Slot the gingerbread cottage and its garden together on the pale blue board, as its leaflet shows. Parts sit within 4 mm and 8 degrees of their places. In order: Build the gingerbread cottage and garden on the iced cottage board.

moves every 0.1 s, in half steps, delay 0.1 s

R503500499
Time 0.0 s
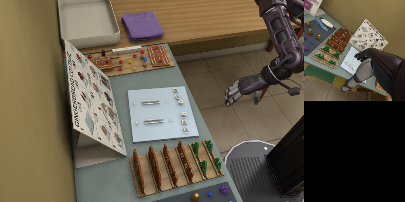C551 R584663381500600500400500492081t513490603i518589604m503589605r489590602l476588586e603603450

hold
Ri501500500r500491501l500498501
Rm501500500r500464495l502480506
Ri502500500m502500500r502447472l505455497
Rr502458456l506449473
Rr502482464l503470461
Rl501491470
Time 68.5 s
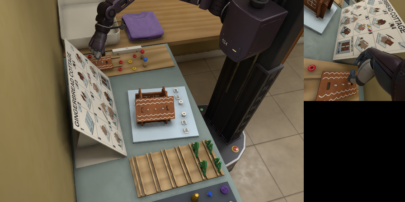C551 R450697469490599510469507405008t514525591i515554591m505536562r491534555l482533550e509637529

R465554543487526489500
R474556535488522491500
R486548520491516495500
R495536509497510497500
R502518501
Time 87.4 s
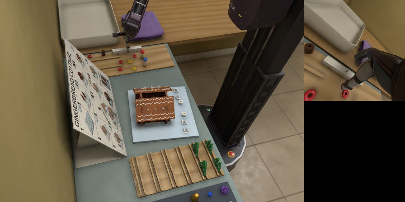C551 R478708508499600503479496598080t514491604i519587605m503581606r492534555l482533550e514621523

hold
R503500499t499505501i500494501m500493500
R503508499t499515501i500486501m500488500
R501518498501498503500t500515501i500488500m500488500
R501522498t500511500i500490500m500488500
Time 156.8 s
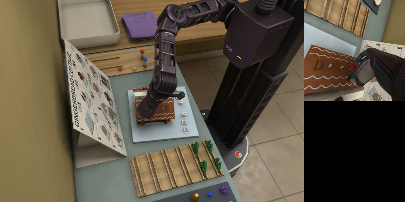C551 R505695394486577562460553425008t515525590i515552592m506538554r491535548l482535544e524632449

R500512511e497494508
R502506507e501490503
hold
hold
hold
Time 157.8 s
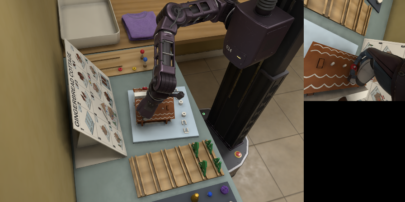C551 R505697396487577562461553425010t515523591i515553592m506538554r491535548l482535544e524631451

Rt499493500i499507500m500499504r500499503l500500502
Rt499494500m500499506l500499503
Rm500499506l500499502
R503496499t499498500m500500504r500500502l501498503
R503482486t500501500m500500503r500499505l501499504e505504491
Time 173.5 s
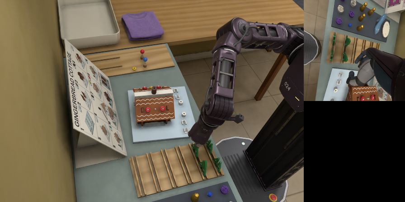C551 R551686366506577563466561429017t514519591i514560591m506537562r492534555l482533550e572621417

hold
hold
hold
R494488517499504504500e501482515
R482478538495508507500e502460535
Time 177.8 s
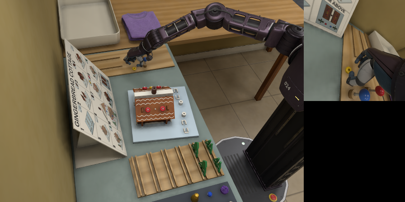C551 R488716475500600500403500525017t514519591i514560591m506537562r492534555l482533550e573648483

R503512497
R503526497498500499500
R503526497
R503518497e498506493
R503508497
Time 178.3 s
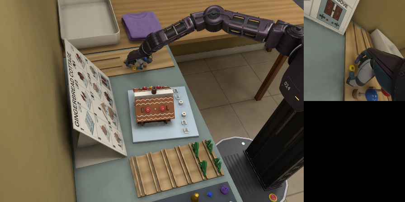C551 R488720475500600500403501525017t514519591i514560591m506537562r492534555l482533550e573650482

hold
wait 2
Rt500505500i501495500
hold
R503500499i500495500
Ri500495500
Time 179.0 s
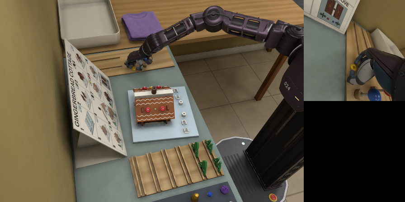C551 R488721475500600500403501525010t514523591i515555591m506537562r492534555l482533550e572650481

Ri500495500
Rt500498499i500499499
Rt500501498i500498498m500500499r500500498l500500499
Rt500503498m500500497l500500498
Rt500504499i500497499r500500497l501500498
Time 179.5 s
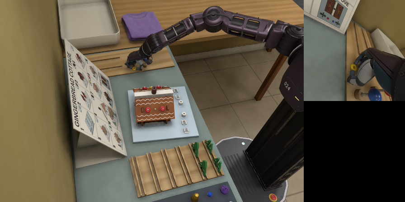C551 R488722475500600500403501525009t514523590i515552591m506537561r492534554l482533549e572650481

Ri500496499m500500497l501500498
Ri501496499m500500497r500500498l501500498
R503496499t501503499r500500498l500500498
R503482499502498501500t501504499i501496499m500500497r500500498l500500498
R503464497504496501500r500500498
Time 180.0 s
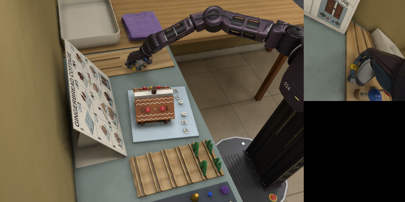C551 R488721475500600500403501525008t515525590i515552591m506537557r492534551l483533546e572650481

R505442491506490500500
R509426482509484499500
R512410468513478500500
R514402452517472500500
R518406434520468499500
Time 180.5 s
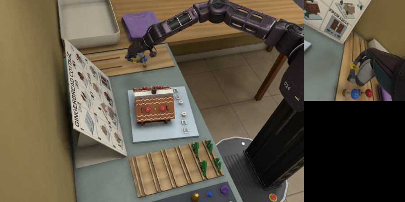C551 R490704471499600508401498511007t515525590i515552592m506537555r492533550l482533545e574642485

R523416421520466497500
R526430414520466497500
R525440409521466495500
R527454405522468493500
R528460402521468491500
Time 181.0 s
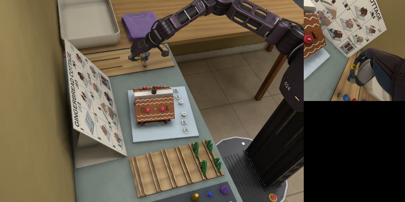C551 R495685451496596526402502481007t515525590i515552592m506537555r492533550l482533545e575631483

R529468400521468491500
R528474402521468491500e482472440
R531480399521468489500e481472431
R531486399521470489500e481480425
R531492394522470487500e483486415
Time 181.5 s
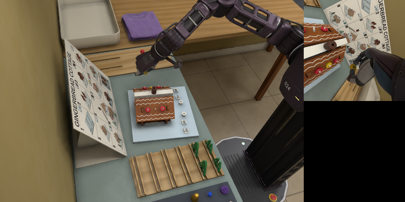C551 R502678425495590543412516455007t515525590i515552592m506537555r492533550l482533545e570623468

R531498392523470485500e487486403
R533504388523472485500e491496398
R535512389520474486500e493508397
R534530397518476485500e496526402
R531548416516478487500e498534414
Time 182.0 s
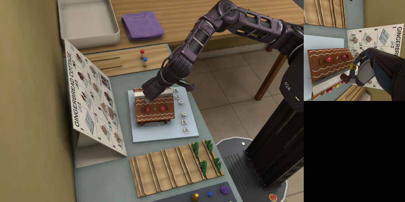C551 R510679397493581559429537440007t515525590i515552592m506537555r492533550l482533545e567622443

R519558460512484492500
R506556507506492496500
R500546528503496497500
R499532525
R501516513t500503499i500495498r499501499l500501499
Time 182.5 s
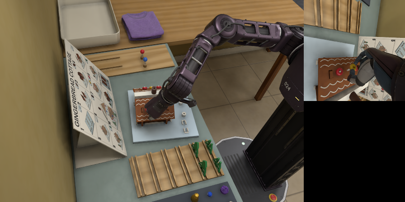C551 R513692393492576564438547437007t515525590i515552592m506537555r492533550l482533545e565629433

hold
hold
hold
hold
R500498500498502499500
R498498499
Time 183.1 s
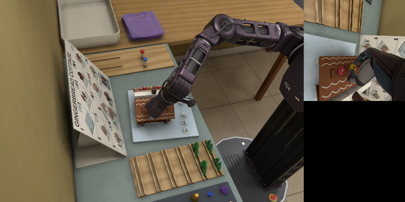C551 R513694394492576564438547437007t515525590i515552592m506537555r491534549l482534544e565630435

R497500501498502499500
R499502502498502499500
R502506507
R501510509
R501512509
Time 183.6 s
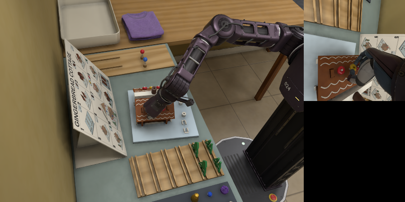C551 R512695395494578563438546437007t515525590i515552592m506537555r491534549l482534544e565631436

R502510507
R502506505
hold
hold
hold
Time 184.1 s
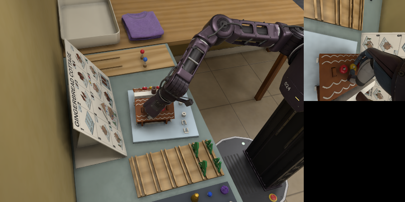C551 R512697397494578563438546437007t515525590i515552592m506537555r491534549l482534544e564632437

hold
hold
R502500501
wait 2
Rt500502499i501496498r500501500l500501500
Rt500501500i500499500l500501500
Rt500499500i500501500r500499500l500499500
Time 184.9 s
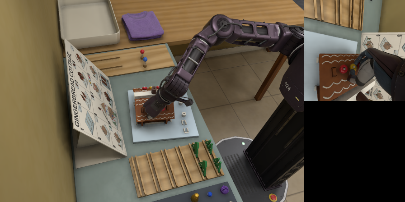C551 R512697397494578563438546437007t515524590i515552592m506537555r491534549l482534544e564632437

Rt500496501i500503500r500499500l500499500
Rt499494501i499505500
Rt499494500i499508500m500500503r500500502l501500503
Rt499496500i499506500m500500505r500501504
Rt499499499m500500505l500500502
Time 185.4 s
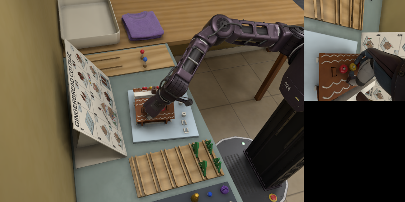C551 R512697397494578563438546437016t515519591i514557592m506537555r491534549l482533545e564632437

R504498495t500501499i500502500m499500504r500500503l500500501
R510490485497502501500l500500501
R522482470495504502500t500501500i500500501m500500502r500500502
R549482454487510506500i500499500r500500502l500500501e507472498
R572488444479516511500l500500501e508466503
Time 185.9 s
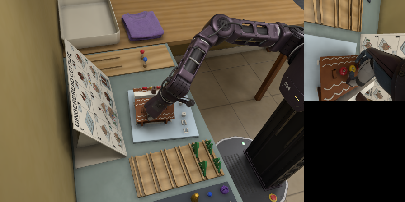C551 R513695394494579561436545437018t514519590i514561592m505537562r492534554l482533548e565631437

R582494441474520512500l500500501e508470503
R582496441472520511500l500500501e506478496
R579498442471522510500e505484491
R578498444471524509500e506486483
R575498447471526509500l501500501
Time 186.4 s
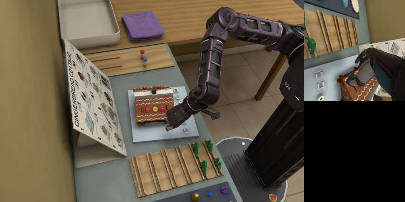C551 R533694379494590543423523441017t514519590i514560591m505537562r492534555l482533549e566624436

R573498446470526506500
R575498447470526506500
R578500446471526504500e508498460
R580500444471526502500e518484447
R581502443471524502500e526478435
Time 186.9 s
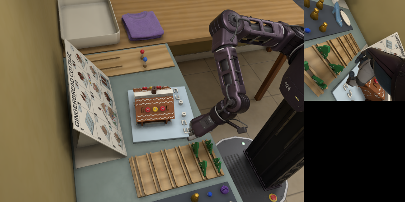C551 R554694363496598517409503459017t514519590i514560591m505537562r492534555l482533550e569621425

R578502446476522502500e525486437
R567502452481518499500e514512450
R547508466487512500500e503528469
R527512480492506499500e498530482
R514508492e498518493
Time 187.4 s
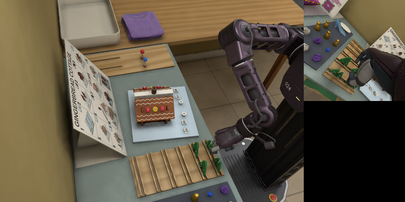C551 R570695351496600501404497473017t514519590i514560591m505537562r492534555l482533550e572622415

R505502498
hold
hold
hold
Rt500498504i500503505m500500504
Rt500491511i501512512m499503519
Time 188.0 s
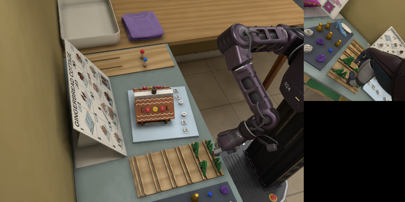C551 R571696350497600499403497474017t514519591i514560592m505537562r492534556l482533550e572625414

Rt501479513i503522512m498521535
Rt500475508i503521506m499541535
Rt499481502i505514501m500547521
Rt498490499m502530506
Ri503503500m501516501
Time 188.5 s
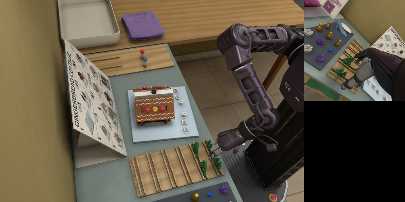C551 R571696350497600499403497474080t514491604i518588605m504580605r492534555l482533550e572625414

Rm501506500
Rt500501500i500499500m500499500
R501512498500502500500t500511501i500488501m500488500e497516497
R501530496t500516501i500488500m500488500e491540497
R501540496t500514500m500488500e492546493
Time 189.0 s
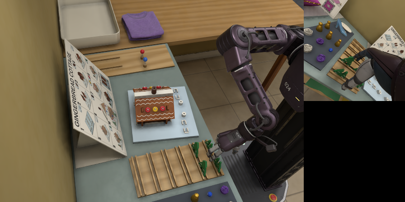C551 R571699350497600499403497475066t513499604i520577606m505579605r492534556l482533550e571628414

R501540498t500512500i500491499m500488500e493542495
R500534500t500514500i500488500m500488500e494536498
R500528500t500515500i500487500m500488500
R500526500i500488500m500489500
R503526499t500504499i500498500m500497499
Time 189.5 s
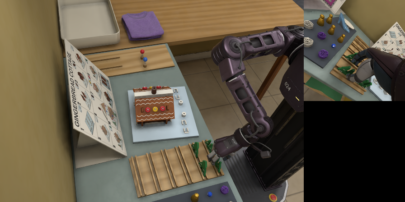C551 R571707349497600499403497475031t513519604i520563605m505562605r492534555l482533550e570636413

R503526499t501517495i499492498m500491497r500500498l500500498
R502526501t500504499i500497499m500496499r500500499l500499500
R502522501t502515496i499490498m500491498r500500498l500500499e497526501
R500516500t500499501i500499501m500500501r500500501l500500501
R500510500t501511497i499494499m500495499r500500499l500500499
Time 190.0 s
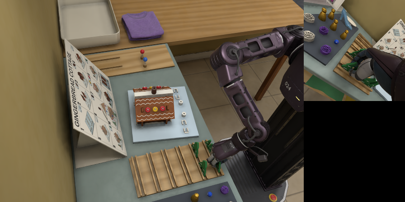C551 R571714349497600499403497475007t514533601i519552604m505552603r492534554l482533549e570642412

Rt499487503i501505501m500505502r500500501l500500501
Rt499485503r500500501
Rt499485503
Rt500496501
Rt500508500i500497501m500495500
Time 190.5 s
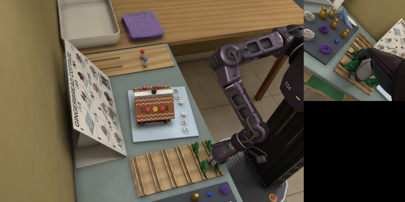C551 R571715349497600499403497475025t512519605i520557605m505557605r492534555l482533550e570643412

hold
Rt500507500i500495500m500495500
R503500499t500506500i500494500m500495500
Rt500505500i500494500m500495500
Rt500506500i500494500m500495500
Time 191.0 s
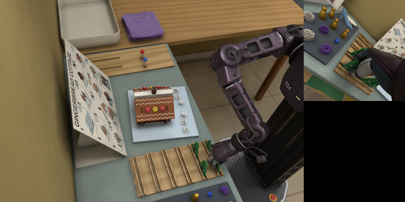C551 R571715349497600499403497475008t513529605i520550606m505549605r492534555l482533550e570643412

Rt500503500i500493500
Rm500499499
Rt501509497i499497498m500497498
Rt501515494i498495497m500495497r500500497l500500498
Rt502519492i498494496m500493496l501500498
